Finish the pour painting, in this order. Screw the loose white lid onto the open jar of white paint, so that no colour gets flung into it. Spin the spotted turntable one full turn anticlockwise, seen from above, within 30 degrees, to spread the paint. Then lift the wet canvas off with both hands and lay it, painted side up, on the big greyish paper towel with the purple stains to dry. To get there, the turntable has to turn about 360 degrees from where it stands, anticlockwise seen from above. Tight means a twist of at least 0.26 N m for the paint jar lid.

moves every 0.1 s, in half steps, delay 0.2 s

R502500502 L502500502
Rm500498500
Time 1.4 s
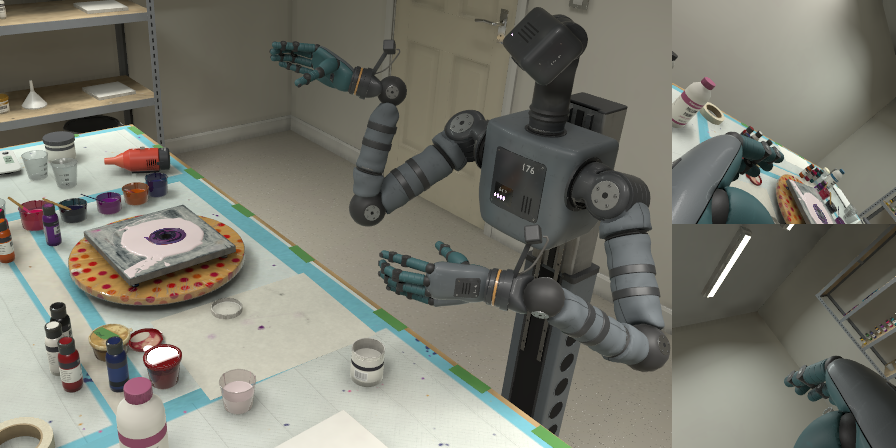C527 R480596611412501452456462581096t515488623i521606624m504606625r487607622l472604602e524671603 L538647512447506585585506553096t515512623i521394624m504394625r487393622l472396602e639683499

Ri498500500m500481499r500489501l500498501
Ri496500500m500456485r500458494l502476507
Ri495500500m502445462r502437467l506446496
Rm502460457r503450448l507440468
Ri498500500m502483470l505462455
Rl501489465
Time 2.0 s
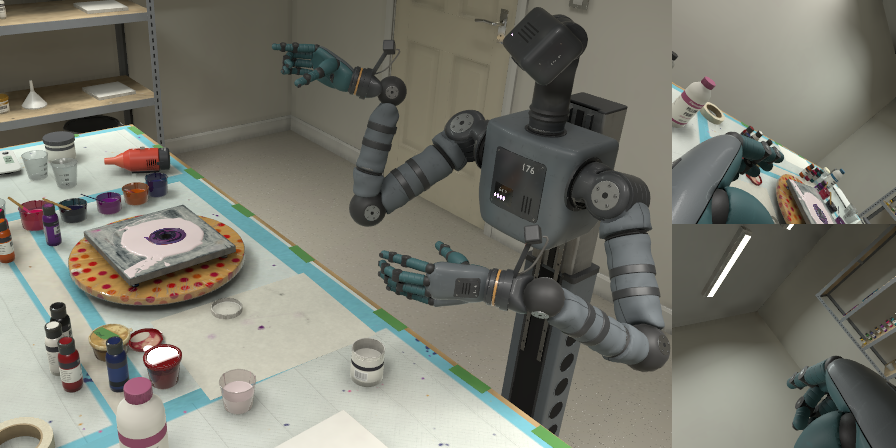C527 R480597611412501452456462581073t515488623i516604624m505547591r489542590l477549597e524671603 L538647512447506585585506553096t515512623i521394624m504394625r487393622l472396602e639683499

Rm500499494l500500486
Rm500500495r500501495l500501494 L502498500
R502498498
R494500490504498498500
R484502474510494496500
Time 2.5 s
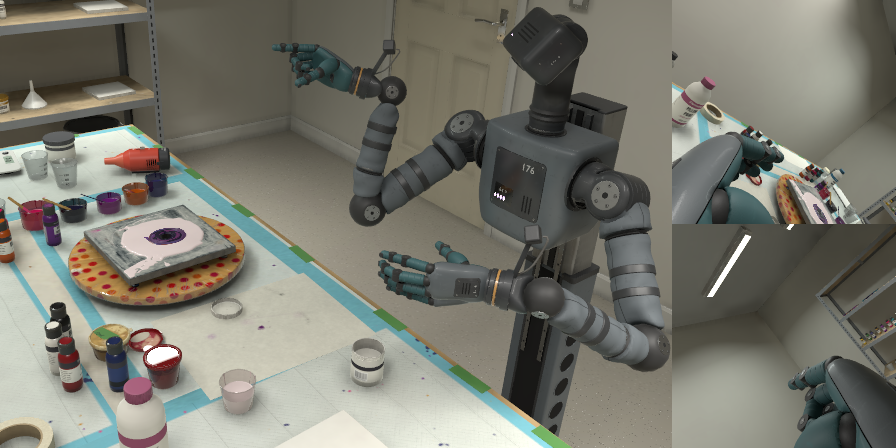C527 R480596611412501452456462581072t515488623i515606624m506543575r490540567l478538560e524671602 L538647512447506585585506553096t515512623i521394624m504394625r487393622l472396602e639683499

R472506456516488492500
R462514438522484488500e496498508
R454524424528482484500e496500514
R450536410532480482500e496498512
R446550400538478480500e496498510
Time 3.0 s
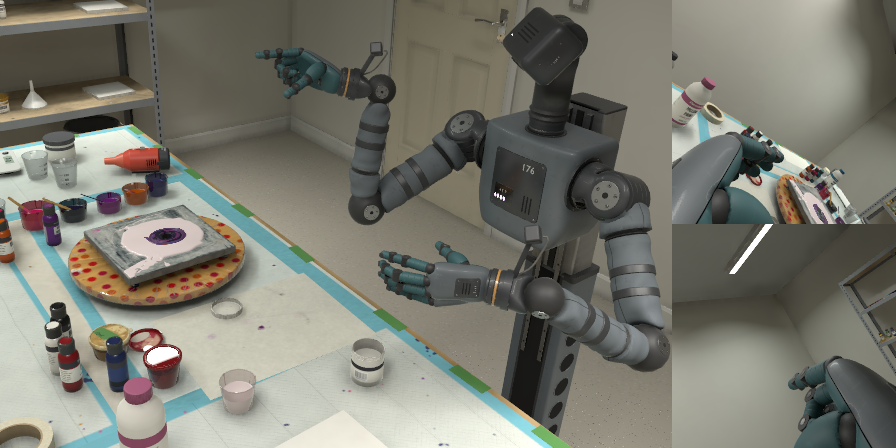C527 R472599599418515445445455570072t515488623i515606624m506543574r490540566l479539560e524671603 L538647511447506585585506553096t515512623i521394624m504394625r487393622l472396602e639683499

R446568394542476476500e494496510
R448588394544476472500e494494512
R452606400546476470500e494496512
R456624412546478468500e494496514
R462638426546480466500e494494514
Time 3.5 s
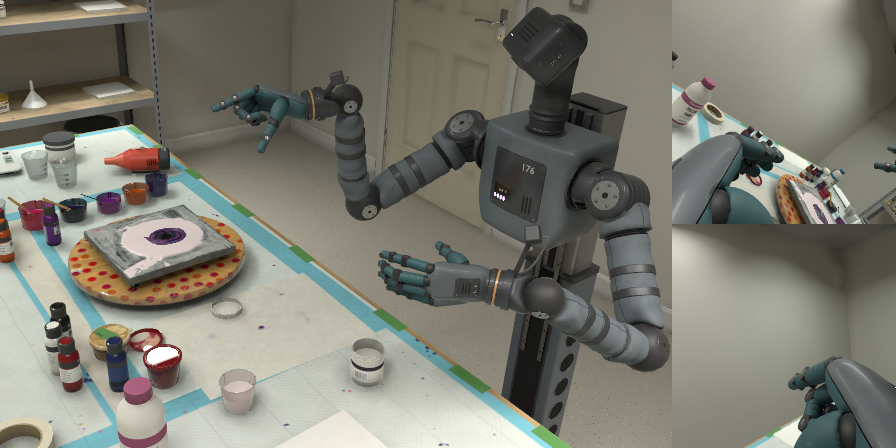C527 R456623568442559444419450532072t515488623i515606624m506543574r490540566l479539560e522669607 L538647511447506585585506553096t515512623i521394624m504394625r487393622l472396602e639683499

R470646446546482466500e494494514
R478650468544486466500e494496514
R484648488542490468500e494496512
R490640504538492468500e496494510
R494626518534496470500e496492510
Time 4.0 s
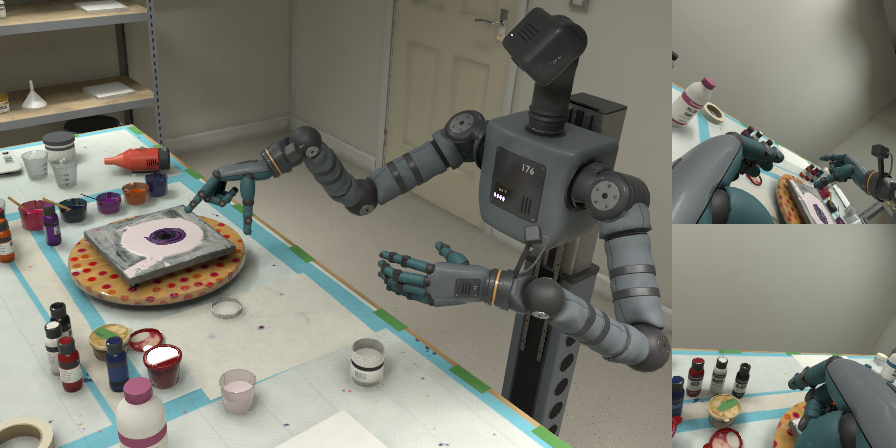C527 R449665555473592471404473502072t515488623i515606624m506543574r490540566l479539560e521668611 L538647511447506585585506553096t515512623i521394624m504394625r487393622l472396602e639683499

R498610528528498474500e496494508
R502592534524498480500e498498506
R504572532520500484500e498498504
R504552528514502488500e496496502
R502530518508502492500
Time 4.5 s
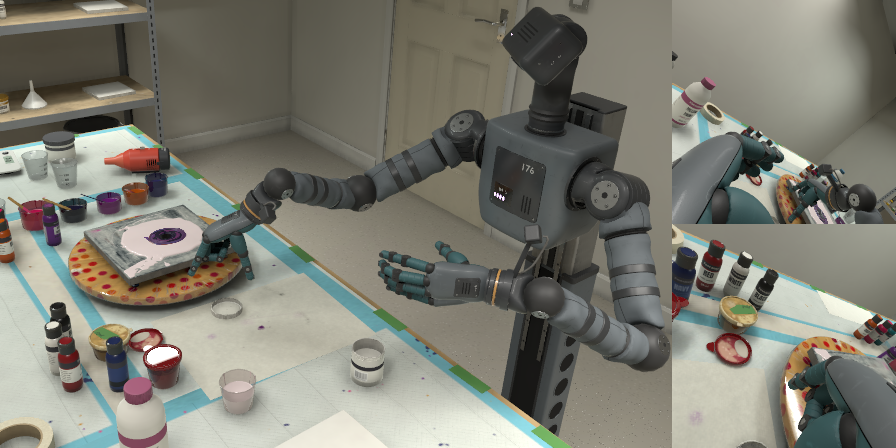C527 R449694563496600496400496495072t515488623i515606624m506543574r490540566l479539560e520668614 L538647512447506585585506553096t515512623i521394624m504394625r487393622l472396602e639683499

R502514508504500496500
R504502502
hold
hold
hold
hold
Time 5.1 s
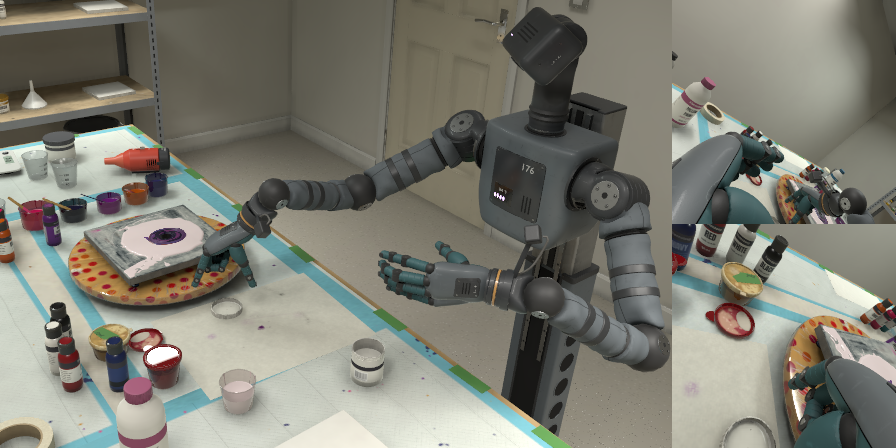C527 R449699566500600500400500496072t515488623i515606624m506543574r490540566l479539560e520668615 L538647512447506585585506553096t515512623i521394624m504394625r487393622l472396602e639683499

hold
R504498502
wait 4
Li501500500r500508501l500501501
Li502500500m501500500r500538496l502520507
Lm502500500r502563471l505552498
Lr502552451l507562471
Li501500500r502525452l505540452
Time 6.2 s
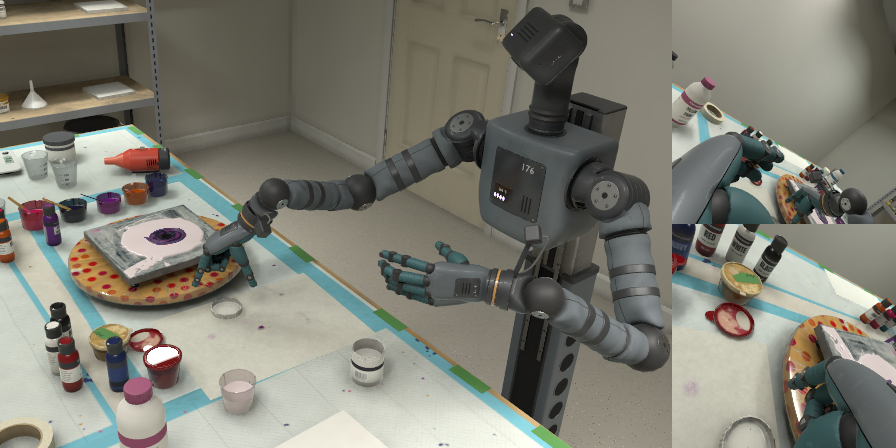C527 R450699566500600500400500496072t515488623i515606624m506543574r490540566l479539560e520668615 L538647512447506585585506553096t515512623i522395624m504394625r487408623l472401605e639683499

Lr501504474l502512464
Ll500499483
Lr500500498
R504508502t500505501i500496501 Lr500500498
R506528504 Ll500500499
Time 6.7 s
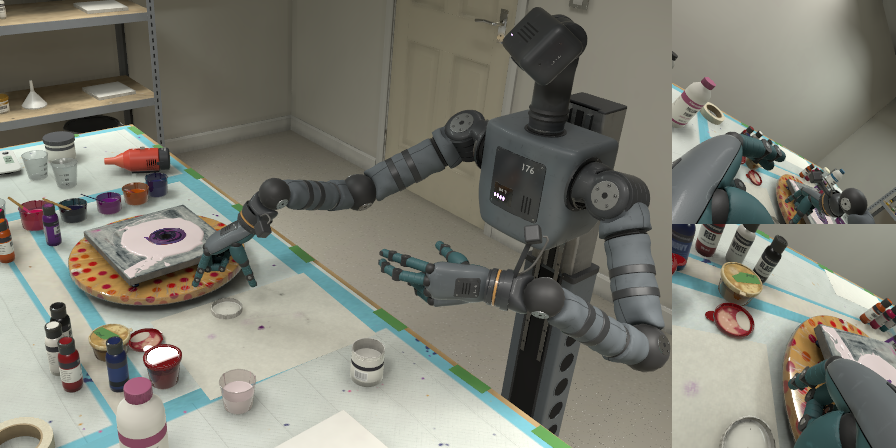C527 R450699566500600500400500496072t515488623i515606624m506543574r490540566l479539560e520668615 L538647512447506585585506553096t515512623i524395624m506394625r490460568l479461563e639683499

R506542504t500505501i500496501
R506546504t500503501i500496501
R506542504t500512502i500486502m500500499r500500498l500501499
R506532502t500503500i500497500m501500500r500500499l500501500
R504522502t500508501i500492501m500500499l500500499
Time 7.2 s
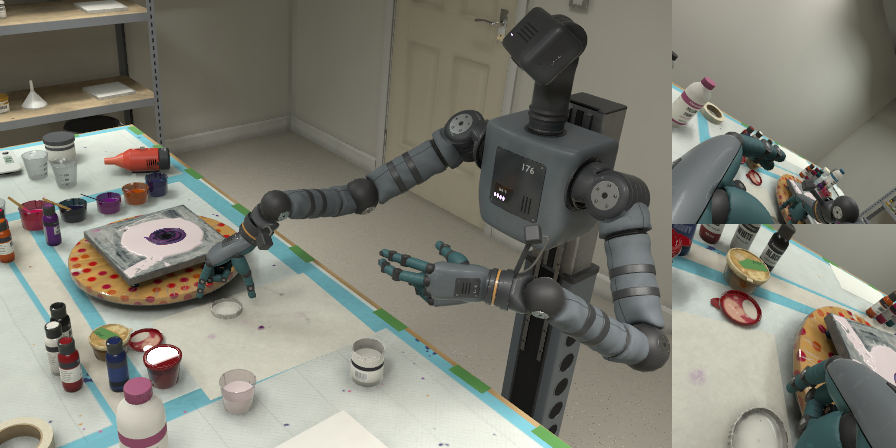C527 R450707567500600500400500496063t515494624i515600625m506543574r490540566l479539560e522671616 L538647512447506585585506553096t515512623i524395624m506394625r490460566l478461560e639683499

R502518502t501521500i501480500m500500497r500501498l501500498
R502512502t500497499i500503499m500500501r500500501l501500500
hold
Rt499488498i499513498m500500502 L502500502
Rt499491498i499505499
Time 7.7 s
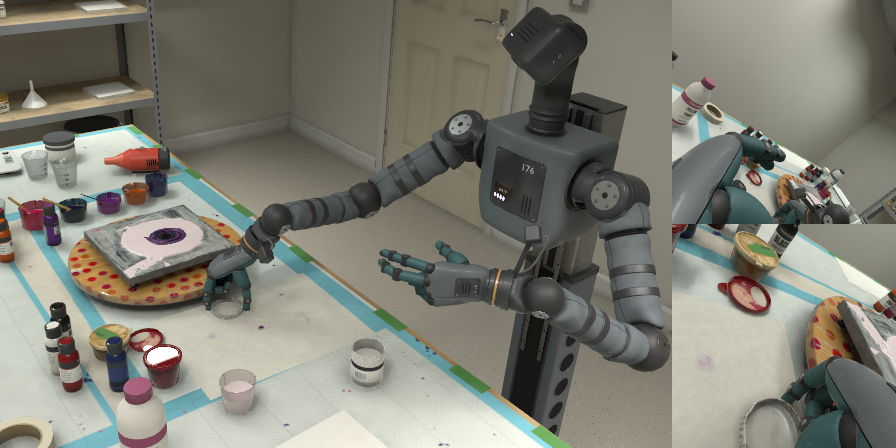C527 R451713567500600500400500496046t515505626i516589626m506543573r490540565l479539559e523673616 L538647512447506585585506553096t515512623i524395624m506394625r490460566l478461560e639683499

Rt500494499i500503500
Rt500499500
Rt500502501
Rt500503501
hold
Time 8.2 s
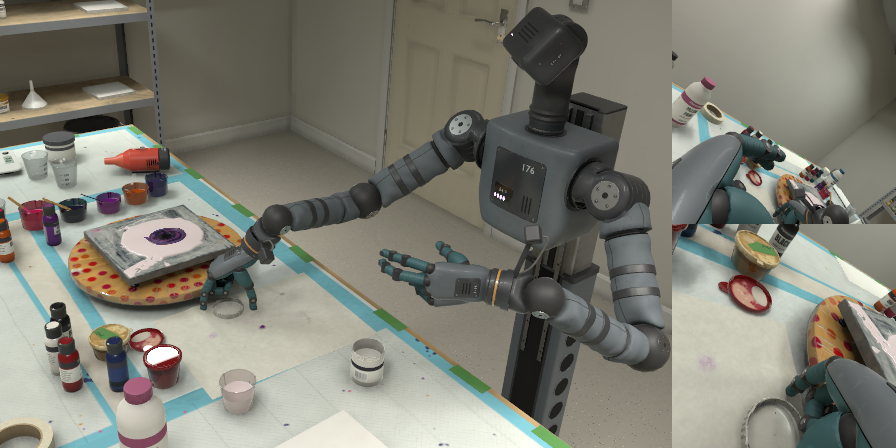C527 R451713567500600500400500496061t515494624i515597625m506543574r490540566l479539559e523673616 L538647512447506585585506553096t515512623i524395624m506394625r490460566l478461560e639683499

R500502502t500504501i500497501
R500506502t500511501i500490501m500500498r500500498l500500499
Rt501518501i501484501m500500497r500500497l500500497
Rt501522501i501478501m500500497
R504508500t501517500i501485500m500500497r500500497l501500497
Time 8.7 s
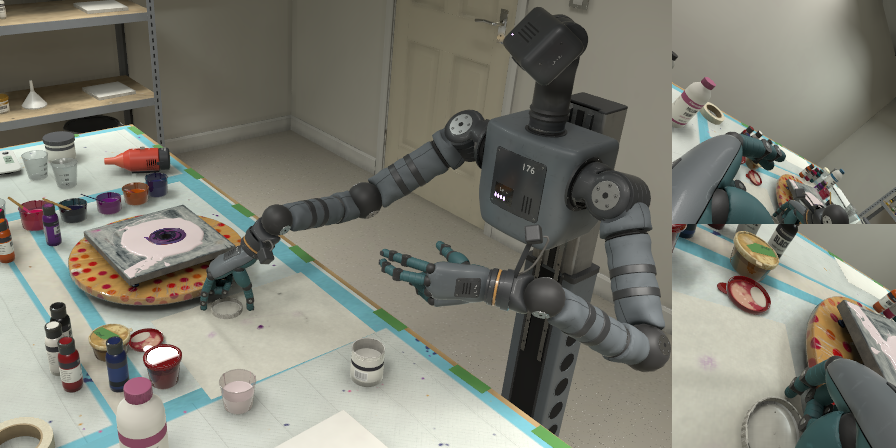C527 R450713567499600500400499496050t515502625i515590626m506543573r490540564l479539558e523673616 L538647512447506585585507553096t515512623i524395624m506394625r490460566l478461560e639683499

Rt501508499i500495499m500500497r500500497
Rt501497499i500505499m500500497r500500497l501501498
R504508502t501498499i500504499m500500497l500501498
R504502502t501507500i500495500r499501499l499501499
R504498502t502514499i501486499r499501499
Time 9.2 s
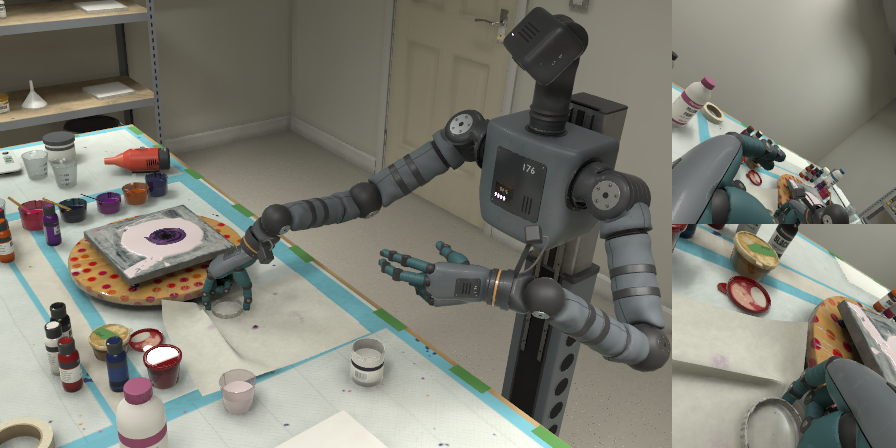C527 R450713567500600500400500496044t514507625i515587626m506544568r491540560l479540554e523673616 L538647512447506585585506553096t515512623i524395624m506394625r490460566l478461560e639683499

R502498502t501517499i501482499m500501498r500501498l500501499
Rt501517498i501482498m500501497r500501498l500501498
Rt500518498i501482498r500501498
Rt501518498m500501498r500501498l500500498
Rt501519498i502481498
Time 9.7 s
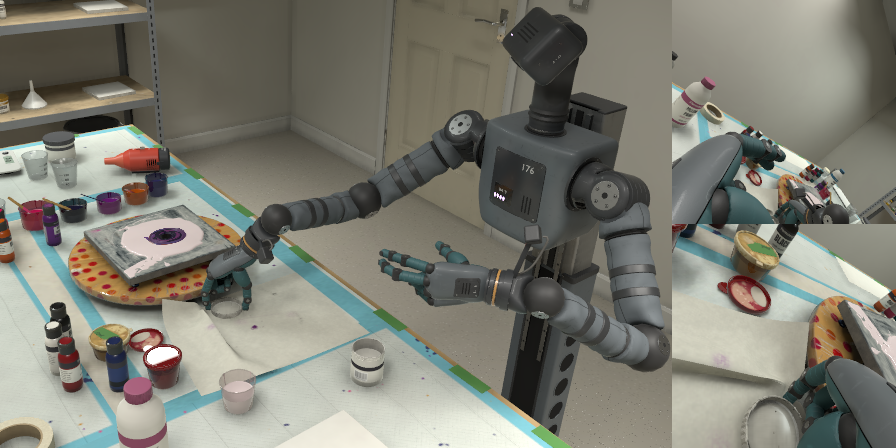C527 R450713567500600500400500496040t515509624i515584625m506545564r490542558l478542552e523673616 L538647512447506585585506553096t515512623i524395624m506394625r490460566l478461560e639683499

R502492502 L502500502502500500500t500496501i500507501m500504500
R502478502m500500499r500501499 L502504502504500496500t500495501i500508501m500505500
R502458502 L502508502508502492500i500507501m500505500
R504440500 L502510502514502488500t500494500i500503500m500505500
R510432498498498500500 L502512500516502486500m500505500
R520432492492494500500 L502514500516502484500t500491501i500503500l501500499
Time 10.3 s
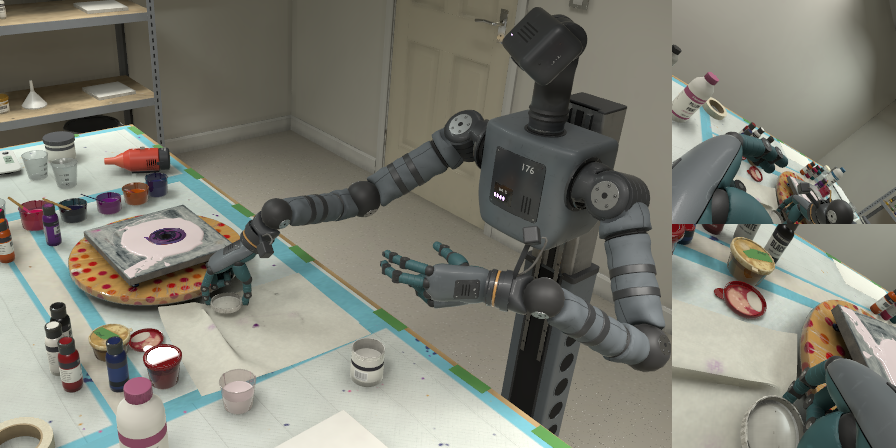C527 R450709567500600500400500496040t515509624i516584625m506545563r490543556l478541551e522672616 L538648512448505585585502552092t515508624i524403625m506399625r490460566l478461560e639683499

R534440488484488500500 L502516500518502484500t500499500i500499500
R552450482474482500500e506510536 L502516502520502484500i500499500
R568458474466476500500 L502516504520504482500
R576462470462474500500 L502516502518504482500
R580466466460472500500 L502514500518502484500
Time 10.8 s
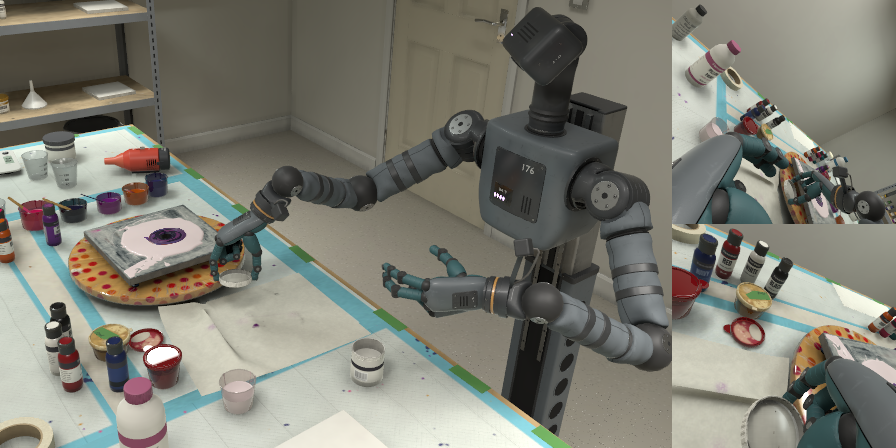C527 R460691562500599484401498485040t515509624i516584625m506545563r490543556l478541551e523672624 L538652512450497586585478548083t515502624i524404626m506403625r490460566l479461559e641681497

R582466464458470500500 L502514500518502484500
R580466466458470500500 L502516502518502482500
R580466466458470500500 L502516502518504484500
R580468466458470500500 L502514502518504484500
R580468464460472500500 L502516502518502482500
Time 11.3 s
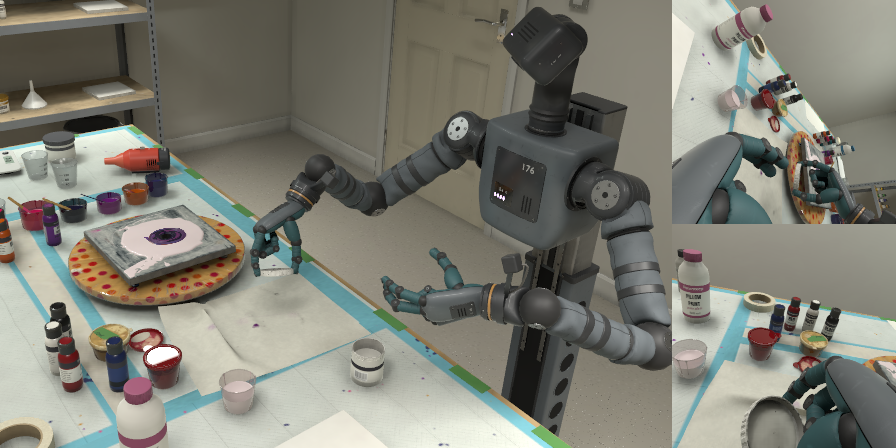C527 R479681553507588453408488464040t515509624i516584625m506545563r490543556l478541551e530680631 L538656512451490587581458541084t515502624i524404626m506403625r490460566l479461559e641680496

R580468464460472500500 L504516502518502484500
R580468464458470500500 L504516502520502484500
R578470464458470500500 L502516502520502482500
R578470462458472500500 L502514502518502484500
R578468462458472500500 L502514502516504484500
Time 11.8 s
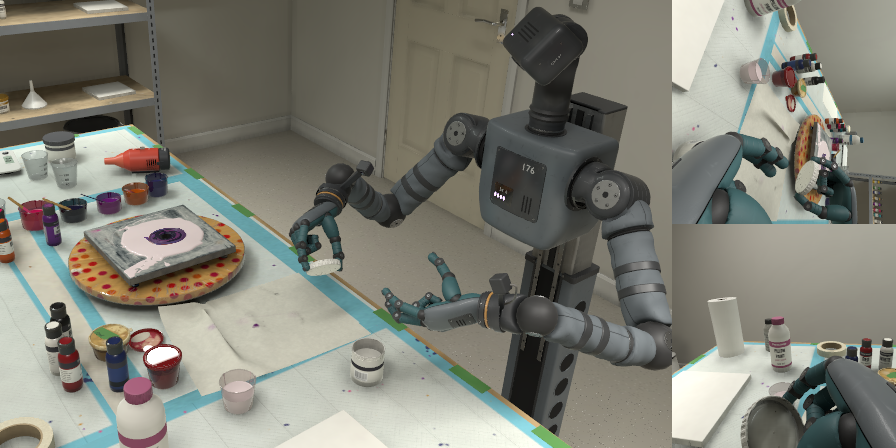C527 R504671540526561425422467447040t515509624i516584625m506545563r490543556l478541551e543690633 L538661512451481585573437528084t515502624i524404626m506403625r490460566l479461559e641679496

R578468462460470500500e536524468 L502514502516504484500
R572472466464472500500e532522464 L502512502516502486500
R556478472470480500500 L502510502512500490500
R538486482480486500500 L502506504508502494500
R518492494490492500500 L502502504504502496500
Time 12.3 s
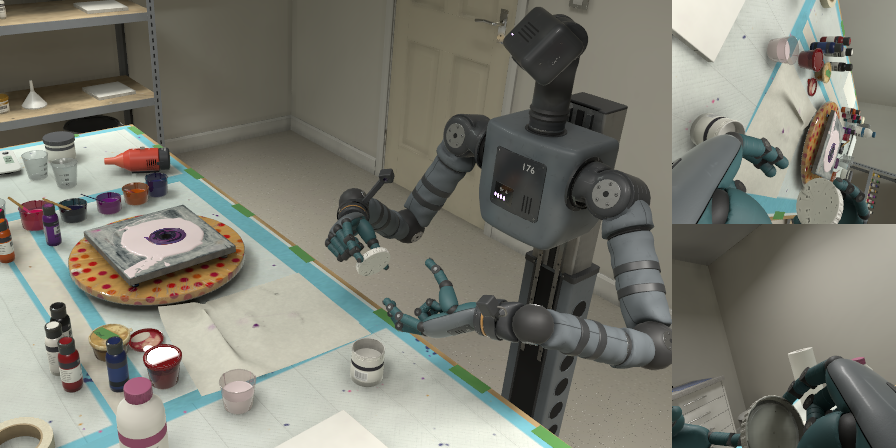C527 R525661530547531417437447444040t515509624i516584625m506545563r490543556l478541551e553697626 L538665512450475583563424515084t515502624i524404626m506403625r490460566l479461559e640679495

L500500502
hold
hold
R502500502
hold
